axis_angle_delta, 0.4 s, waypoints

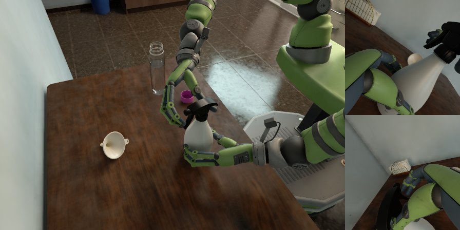R 724 91 925, -13 86 -50, 99 16 1, 85, tips 15 -9 143, 23 91 144, 6 91 143. L 704 91 808, 32 -87 -37, -94 -34 0, 87, tips 16 9 145, 23 -93 144, 6 -94 144. Camera 924 433 1345, -24 -63 -73, -93 36 0

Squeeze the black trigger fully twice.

right position: 0.1 -0.1 0.0; gripper: 9.2; thumb: 0.0 -0.4 0.0; index: 0.0 0.3 0.0; middle: 0.0 0.4 0.0
left position: 0.0 0.0 0.0; rotation: -0.86 0.50 -0.03 0.1; gripper: 7.2; thumb: 0.1 -1.7 0.3; index: -0.1 1.3 0.0; middle: 0.0 1.0 -0.2
